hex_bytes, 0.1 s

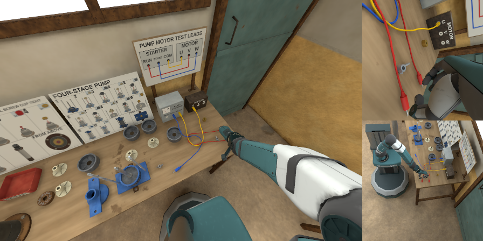R 265 627 311, 45 87 20, -41 0 91, 14, tips 17 27 106, 18 67 108, 6 43 74. Base. Head 70 56. Camera 667, 0 83 56, 100 0 0

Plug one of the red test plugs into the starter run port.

7F87ED82A80880080FDA2800800800800800800800800800800800800800800
